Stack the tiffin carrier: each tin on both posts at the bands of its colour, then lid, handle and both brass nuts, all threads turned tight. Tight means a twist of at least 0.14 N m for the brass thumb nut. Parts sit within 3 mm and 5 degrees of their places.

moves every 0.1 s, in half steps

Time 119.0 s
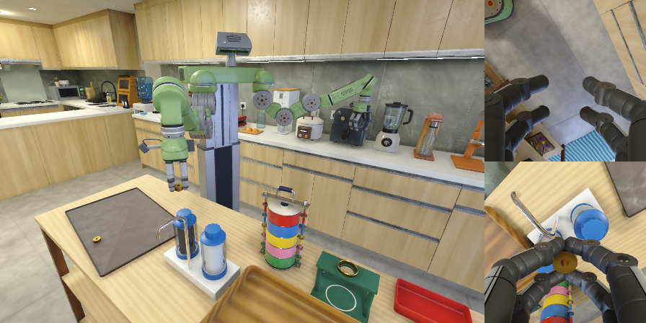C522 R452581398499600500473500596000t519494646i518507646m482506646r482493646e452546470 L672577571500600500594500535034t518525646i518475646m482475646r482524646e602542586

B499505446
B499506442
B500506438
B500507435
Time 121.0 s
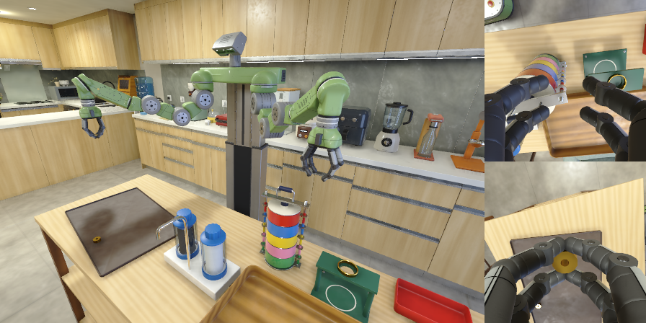C522 R310581541500600500577500564000t519494646i518507646m482506646r482493646e376546570 L558577410500600500570500429034t518525646i518475646m482475646r482524646e543542481

B499509416
B500508418
B500508421
B499507423
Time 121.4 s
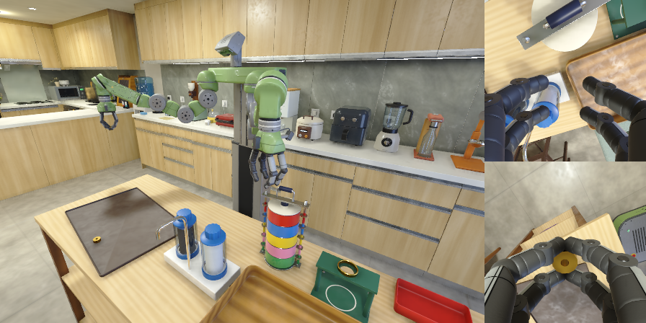C522 R306581586500600500590500544000t519494646i518507646m482506646r482493646e377546598 L515577399500600500551500414034t518525646i518475646m482475646r482524646e518542471

B499507425
B499507428
B499507432
B499507436
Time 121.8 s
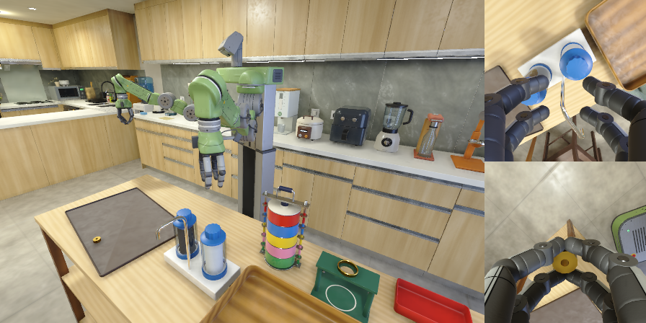C522 R312581625500600500597500523000t519494646i518507646m482506646r482493646e384546622 L476577398500600500531500405034t518525646i518475646m482475646r482524646e494542468

B499506439
B499505443
B499505447
B499505452
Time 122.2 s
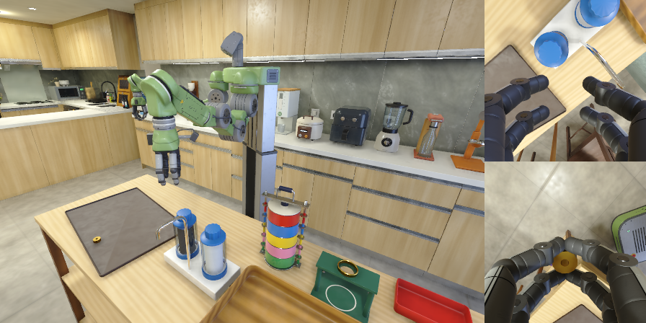C522 R322581655500600500600500506000t519494646i518507646m482506646r482493646e393546640 L445577404500600500514500401034t518525646i518475646m482475646r482524646e475542469

B500505456
B500504462
B500503466
R503498500 B499502471
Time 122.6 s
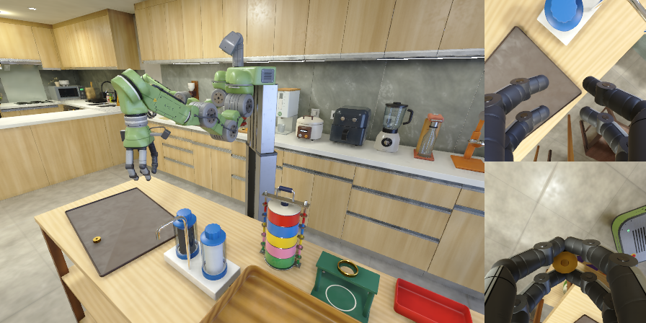C522 R333581675500600500600500494000t519494646i518507646m482506646r482493646e401546651 L424577410500600500502500400034t518525646i518475646m482475646r482524646e462542472

B499502476
B499502482
B500502487
B500501492
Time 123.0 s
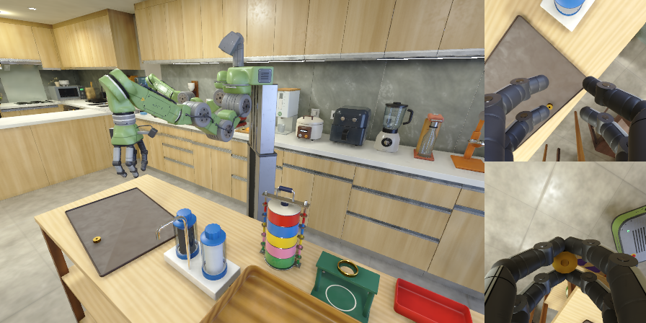C522 R339581684500600500599500489000t519494646i518507646m482506646r482493646e406546656 L415577415500600500497500400034t518525646i518475646m482475646r482524646e456542474

B501500495
B502500490
B505501477
B508502462
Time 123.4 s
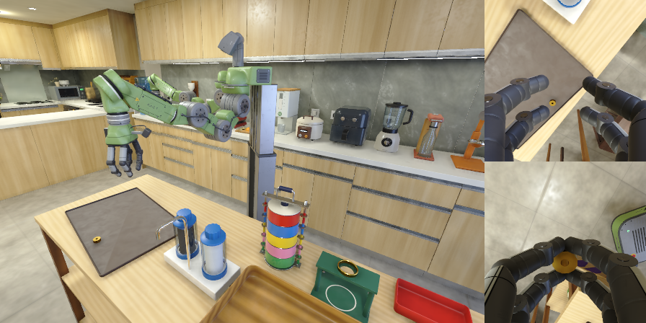C522 R342581689500600501599500485000t519494646i518507646m482506646r482493646e407546659 L408577417500600500493500400034t518525646i518475646m482475646r482525646e451542475

B512502449
B514502439
B516502431
B516503427
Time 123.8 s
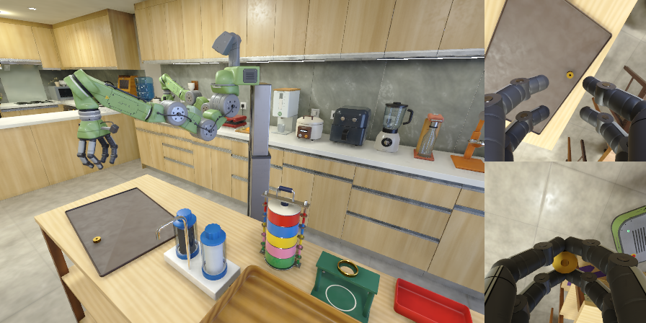C522 R356581714500600500595500468000t519494646i518507646m482506646r482493646e416546673 L375577434500600500476500403034t518525646i518475646m482475646r482525646e428542484

B516503426
B515502429
B515502434
B513502443
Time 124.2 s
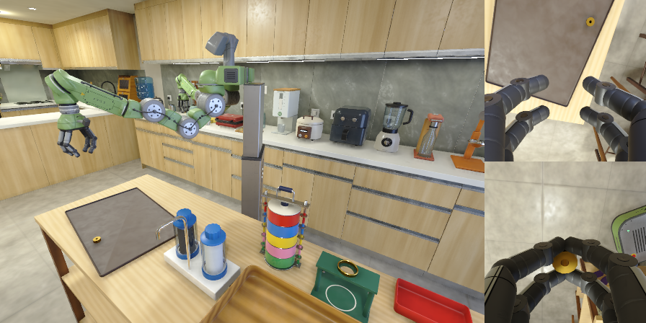C522 R381581740500600500586500449000t519494646i518507646m482506646r482493646e431545687 L340577463500600500456500410034t518525646i518475646m482475646r482524646e402542500

B510502454
B507501468
B504501483
hold
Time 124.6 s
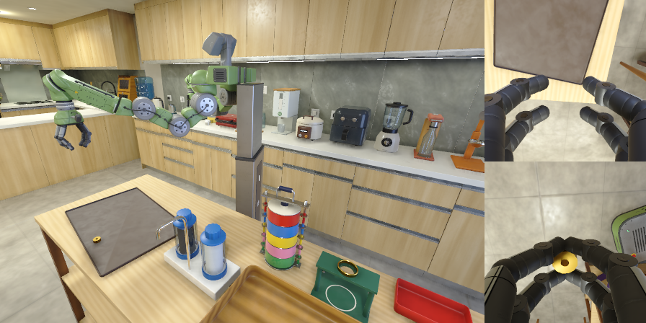C522 R394581751500600500580500440000t519494646i518507646m482506646r482493646e439545693 L325577479500600500447500415034t518525646i518475646m482475646r482524646e391542510

hold
hold
hold
hold
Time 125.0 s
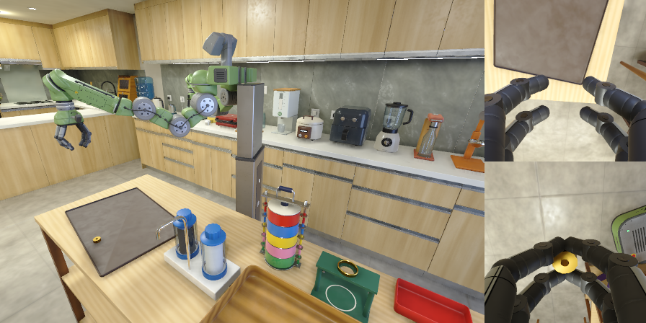C522 R394581750500600500580500440000t519494646i518507646m482506646r482493646e439546693 L326577479500600500447500415034t518525646i518475646m482475646r482525646e391542509

hold
hold
hold
hold
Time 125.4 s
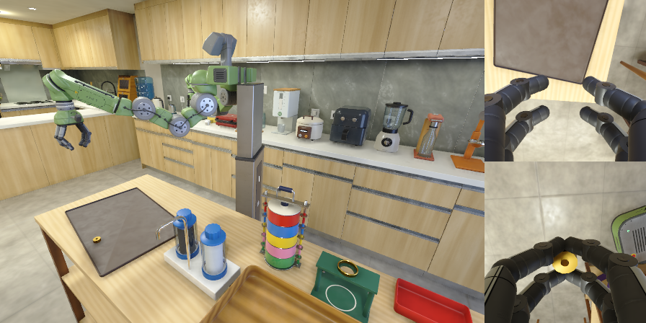C522 R394581750500600500580500440000t519494646i518507646m482506646r482493646e438546693 L325577479500600500447500415034t518525646i518475646m482475646r482524646e391542510

L516524482500490500500
L525552464500476500500
Re496498502 L537578448500460500500e521568478
L541590439500450500500
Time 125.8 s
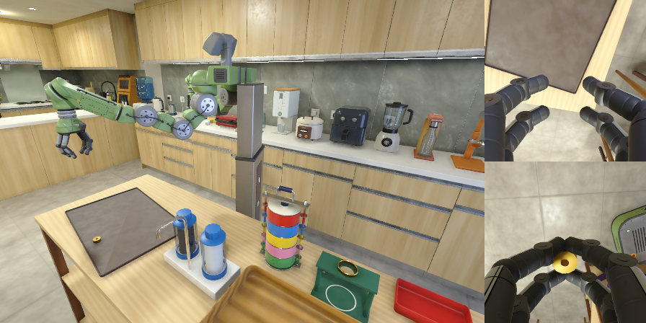C522 R394581751500600500580500440000t519494646i518507646m482506646r482493646e438545693 L330587472500600500462500408034t518525646i518475646m482475646r482525646e393551507

L545596434500442500500e529566476
L544592435500438500500
L543590440499434502500
L542590441499434502500
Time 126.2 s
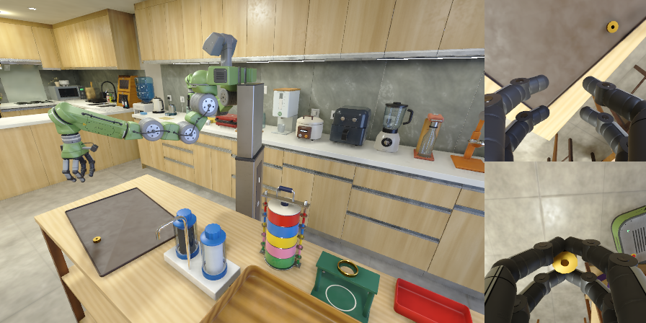C522 R394581750500600500580500440000t519494646i518507646m482506646r482493646e438545693 L338607459500600500506500400034t518525646i518475646m482475646r482525646e399567501

L542588441500436500500e523560477
L542588441500436500500
L544590438500436500500
L544592435499436502500
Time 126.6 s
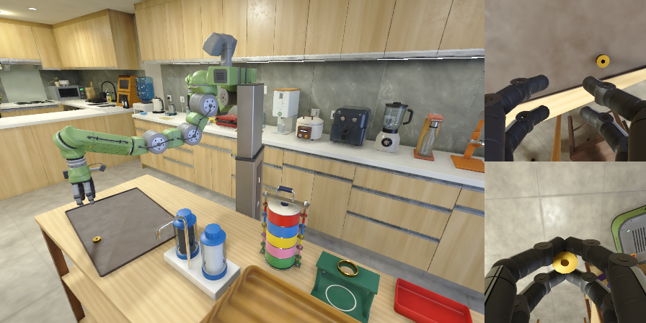C522 R394581750500600500580500440000t519494646i518507646m482506646r482493646e438545693 L347627446500600501551501414034t518525646i518475646m482475646r482525646e404579495

L542592437497442500500
L542590441498448499500
L534570453499462502500
L524548466499476502500
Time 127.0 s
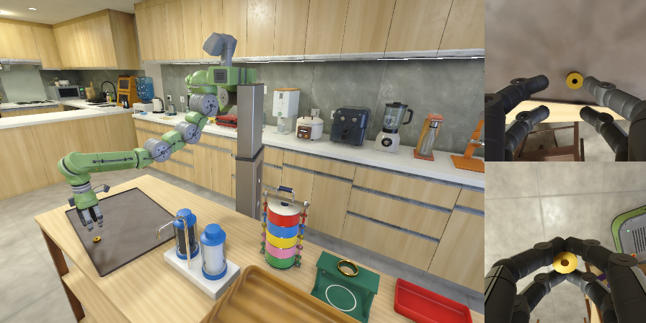C522 R394581750500600500580500440000t519494646i518507646m482506646r482493646e438545693 L355645433500600501579500438034t518525646i518475646m482475646r482525646e408586489

L513524482499488502500
L506506495
hold
hold
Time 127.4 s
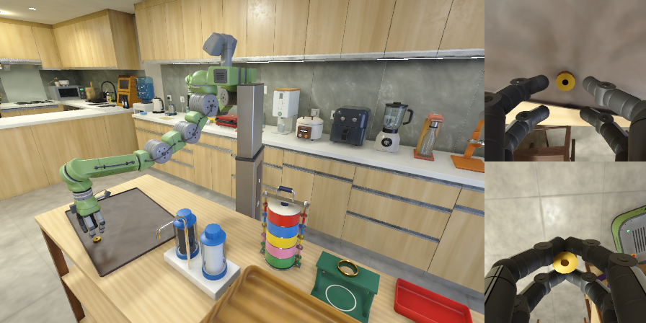C522 R394581750500600500580500440000t519494646i518507646m482506646r482493646e438545693 L357649431500600500582501443034t518525646i518475646m482475646r482525646e408586488

hold
hold
L502522501t500496500i500505500m500505500r500496500
L503544502498500499500
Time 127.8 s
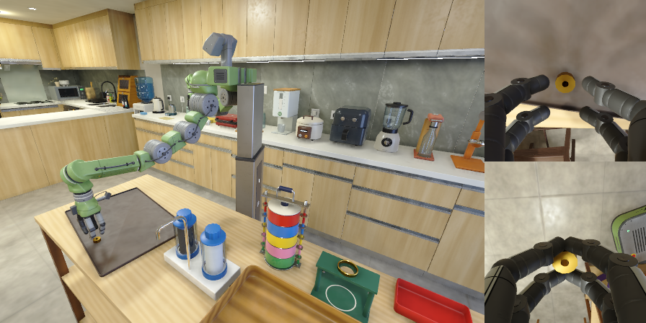C522 R394581750500600500580500440000t519494646i518507646m482506646r482493646e438545693 L357652431500600500582500443030t518523646i518477646m482477646r482523646e408586488

L502552504t500496500r500496500
L502544501t500499500i500501500m500501500r500499500
L502524501t500496499i500506498m500506498r500494498
Lt500499500i500502500m500502500r500499500
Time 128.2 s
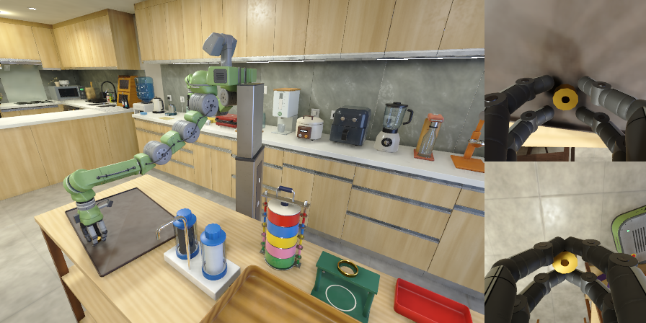C522 R394581750500600500580500440000t519494646i518507646m482506646r482493646e438545693 L357659431500600500582499443021t518519646i518482646m482482646r482519645e408588488

L503498502t500499500i500503500m500503500r500498500
Lt500496499i500506499m500506499r500494499
Lt500499500i500501500m500501500r500499500
Lt500496499i500505499m500505499r500495499
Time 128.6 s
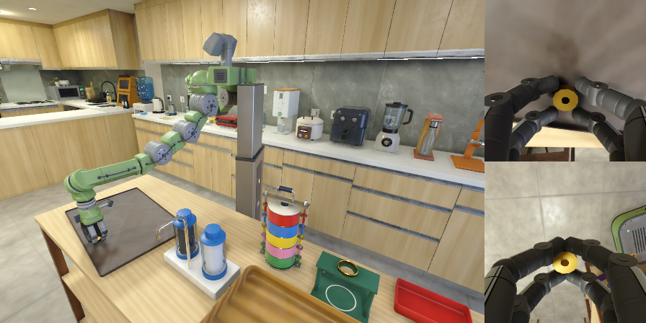C522 R394581750500600500580500440000t519494646i518507646m482506646r482493646e438545693 L357659432500600500582500443014t518516645i518486645m482486645r482515645e408588489

Lt500502501i500496501m500496501r500503501
L503500500t500497501i500502501m500502501r500498501
Li500502501m500502501r500498501
L503500500t500496501
Lt500495500i500505500m500505500r500496500
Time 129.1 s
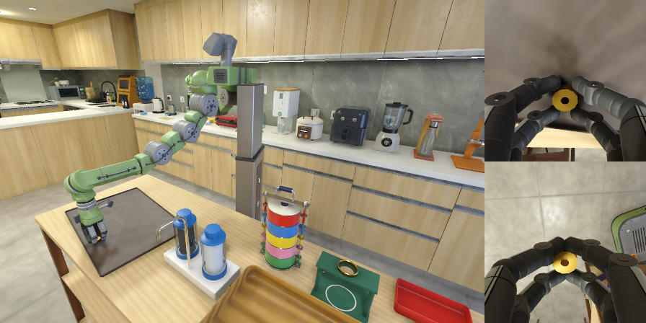C522 R394581750500600500580500440000t519494646i518507646m482506646r482493646e438545693 L357660431500600500582500443010t518513647i518487646m482487646r482513646e408588489

Lt500495500i500505500m500505500r500496500
L502498501t500494499i500505500m500505500r500496500
Lt500495500i500505500m500505500r500496500
Lt500495500i500505500m500505500r500496500
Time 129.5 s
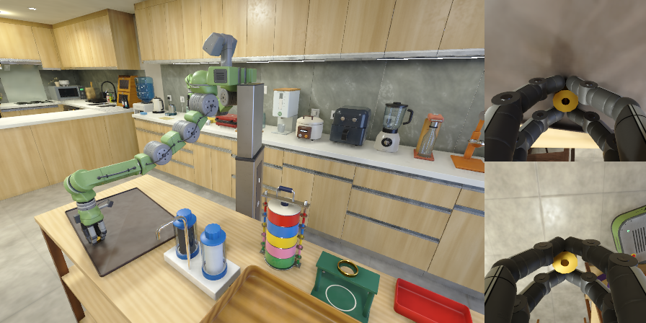C522 R394581750500600500580500440000t519494646i518507646m482506646r482493646e438545693 L357660431500600500582500443000t518508647i518492647m482492647r482510647e408588489

Lt500499499i500502499m500502499r500499499
Lt500497498i500506497m500506497r500494498
Lt500495497i500508495m500508495r500492496
Li500509496m500509496
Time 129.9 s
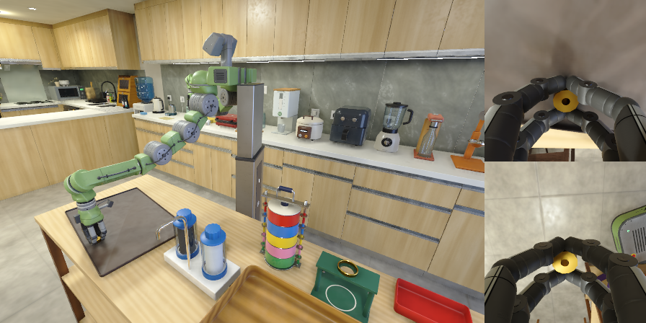C522 R394581750500600500580500440000t519494646i518507646m482506646r482493646e438545693 L357660431500600500582500443000t518507646i518494646m482494646r482508646e408588489

R493500485500498500500 L502486501i500508497r500492497
R476500458500492500500 L502468501t500495498m500507497r500493497
R458502428500486500500 L498454516
R443502403500480500500 L492446543500498500500
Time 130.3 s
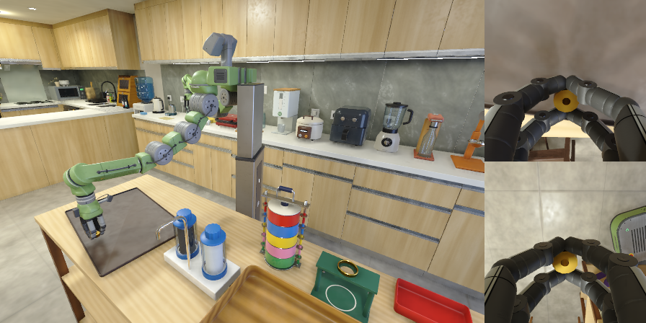C522 R387581739500600501584500446000t519494646i518507646m482506646r482493646e437546688 L356653434500600499582500443000t519507646i518494646m482495646r482508646e409589490

R436504390500476500500 L484442574501496498500
R434502389498474499500 L477436601501494498500
R433500391498470499500 L474434619501492498500
R434500392497468500500 L474434626502492501500
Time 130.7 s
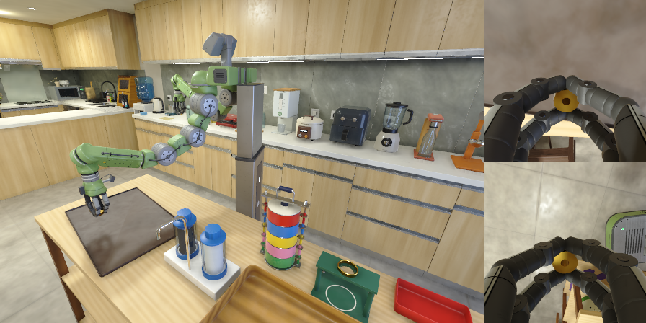C522 R372582716501600501594500465000t519494646i518507646m482506646r482493646e431547674 L351640455500600499585499447000t519507646i518494646m482495645r482508646e410594502

R434500389497468500500 L474436626502492501500
R435498388499468502500 L472438625501490498500
R435496388499470502500 L472438625502490497500
R437496389499472502500 L472440625503490500500
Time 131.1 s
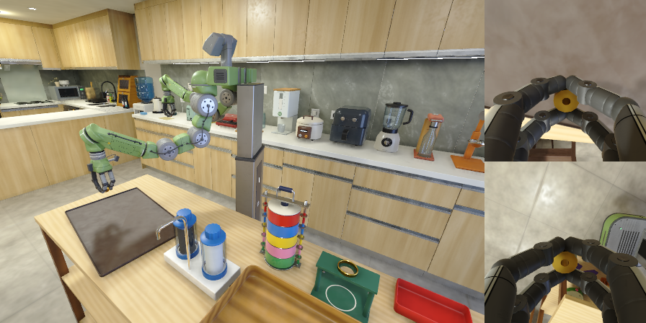C522 R358582692500600501599500487000t519494646i518507646m482506646r482493646e424547663 L345627482500600499588500453000t519507646i518494646m482495645r482508646e409592515

R437494389499472502500 L473440628503490500500
R439496393499476502500 L473438628503490500500
R450496408499482502500 L473438628501488498500
R463496432499486502500 L473440628501488498500
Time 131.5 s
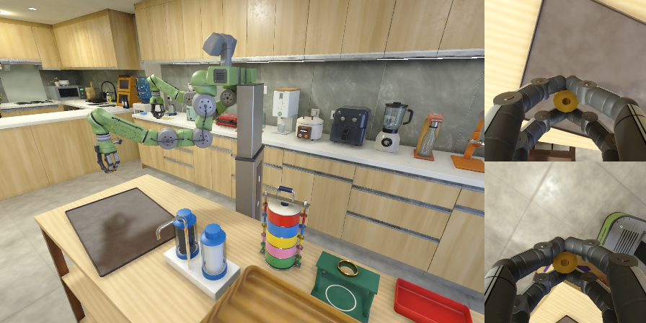C522 R345581670500600500600500503000t519494646i518507646m482506646r482493646e416546653 L339615508500600499592499460000t519507646i518494646m482495645r482508646e409582526

R478496458 L476440627503490500500
R493496483 L476438627502490501500
L474440626500490500500
L474440626500490500500
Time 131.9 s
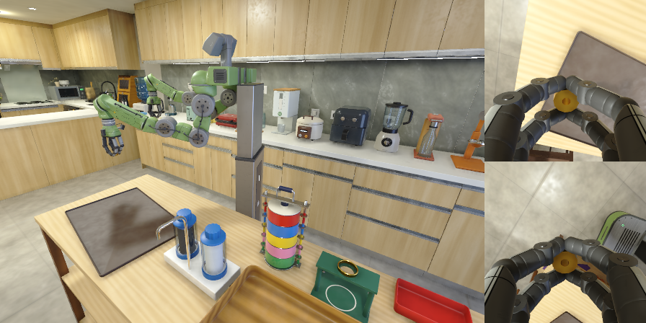C522 R343581666500600500600500505000t519494646i518507646m482506646r482493646e414545650 L332603535501600499594499467000t519507646i518494646m482495645r482508646e405569537

L474440626502490501500
L474440626502490501500
L474440624502490501500
L474440624502492501500
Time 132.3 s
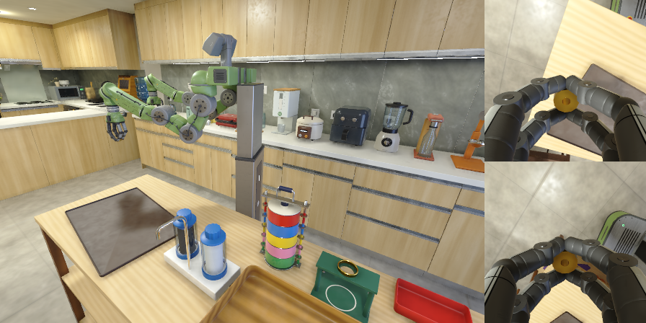C522 R342581667500600500600500505000t519494646i518507646m482506646r482493646e414545650 L326590562501600499597499474000t519507646i518494646m482495645r482508646e399556548

L475440622502492501500
L476442620502494501500
L479448605502494501500
L483460579
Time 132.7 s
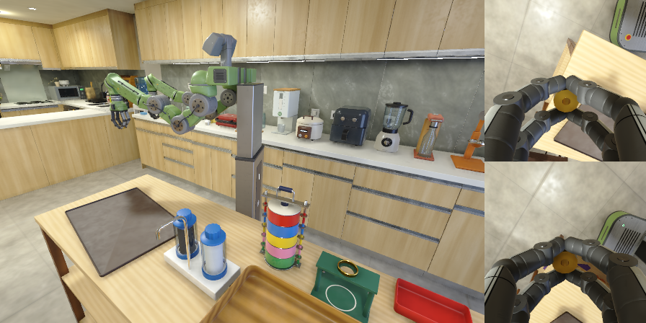C522 R342581667500600500600500505000t519494646i518507646m482506646r482493646e414545650 L321579586501600499598498479000t519507646i518494646m482495645r482508646e390544561

L491474547503498502500
L497488518
hold
hold
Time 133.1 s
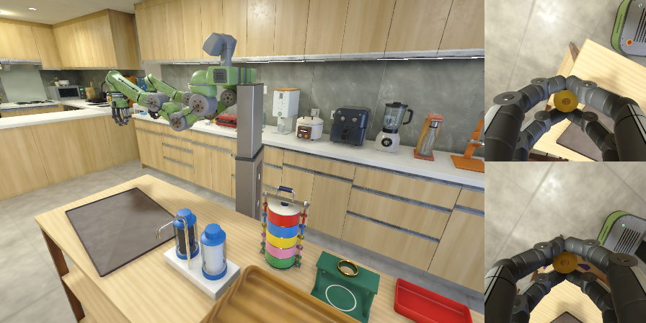C522 R343581667500600500600500505000t519494646i518507646m482506646r482493646e414545650 L320577590501600500598499479000t519507646i518494646m482495645r482508646e388542565

hold
hold
hold
R504498501
R504498501
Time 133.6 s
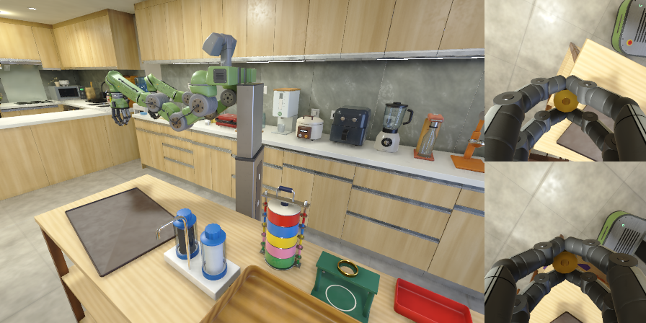C522 R343581667500600500600500505000t519494646i518507646m482506646r482493646e414545650 L320577590500600500598500479000t519507646i518494646m482495645r482508646e388542565

hold
hold
B500500501
B497499508
B491498522
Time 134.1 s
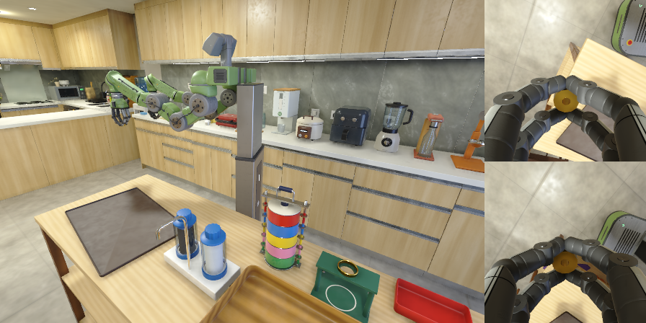C522 R342581666500600500600500506000t519494646i518507646m482506646r482493646e414545650 L320577589500600500598500480000t519507646i518494646m482495645r482508646e388542564

B484497538
B479496551
B474495562
B472494569
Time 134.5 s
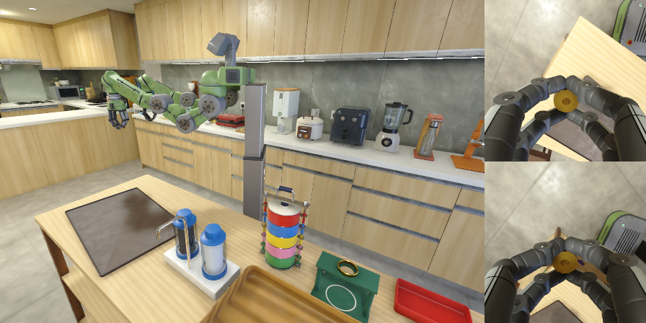C522 R340581644500600500598500520000t519494646i518507646m482506646r482493646e414545638 L329577565500600500600500494000t519507646i518494646m482495645r482508646e400542550

B471493572
B471493570
B473494565
R501500506500498500500 B477495556
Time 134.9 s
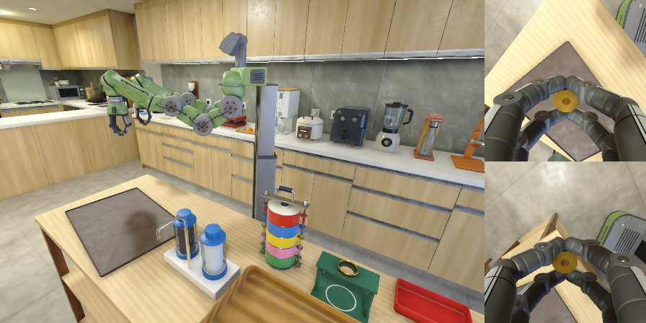C522 R343581612500600500592500540000t519494646i518507646m482506646r482493646e416545621 L349577532500600501599500515000t519507646i518494646m482495645r482508646e421542532

B482496545
R502500501500500500500 B488497531
B495499515
L498500503498500499500 B497502507
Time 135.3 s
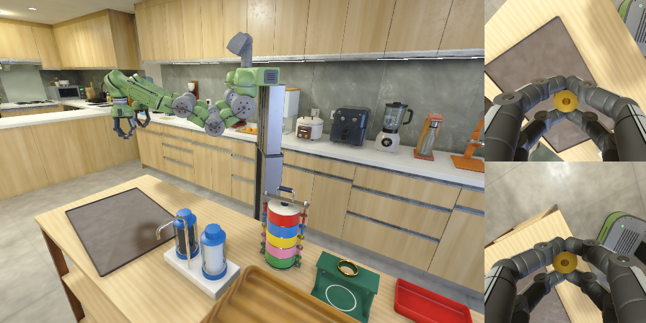C522 R347581597500600500587500549000t519494646i518507646m482506646r482493646e418545613 L360577518500600501597500524000t519507646i518494646m482495645r482508646e432542525

B494507511
B489514522
L515494493 B483520533
B477526543
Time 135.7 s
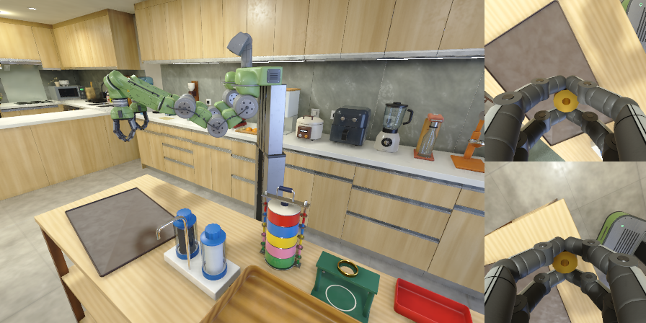C522 R350582584500600500584500554000t519494646i518507646m482506646r482493646e422545603 L367577506501600499595499530000t519507646i518494646m482495645r482508646e441542516

B472531552
B468536559
B464539566
B461542572
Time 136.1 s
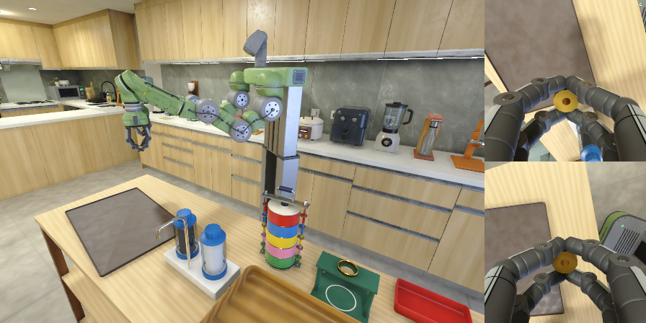C522 R370581543500600500574500568000t519494646i518507646m482506646r482493646e435545575 L400577469501600500589499546000t519507646i518494646m482495645r482508646e469542493

B458544577
B457546579
B455547581
B455547581
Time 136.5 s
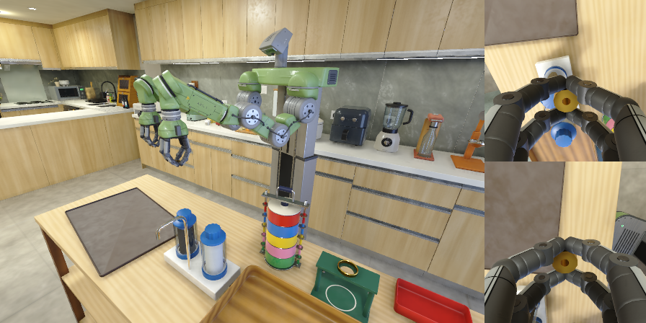C522 R405581495500600500556500583000t519494646i518507646m482506646r482493646e461545542 L451577430501600500576499565000t519507646i518494646m482495645r482508646e513542469

L504498505 B456547581
B458545578
B460543574
B462540569
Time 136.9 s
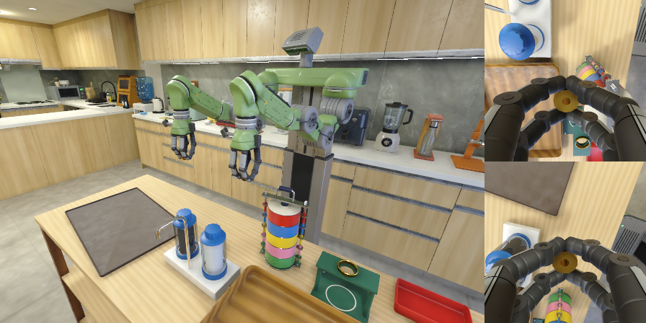C522 R451581456500600500535500594000t519494646i518507646m482506646r482493646e494545515 L511577404500600501559499581000t519507646i518494646m482495645r482508646e561542457

B466537563
B471533555
B476527546
B480522538
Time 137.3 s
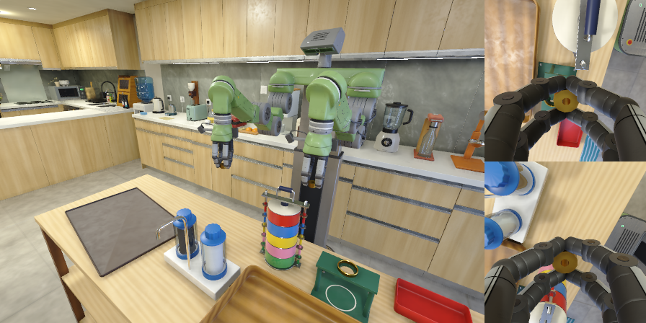C522 R489581436499600500519500598000t519494646i518507646m482506646r482493646e521545501 L557577395500600500544500590000t519507646i518494646m482495645r482508646e597542455

B485517528
B491511517
B497504507
hold
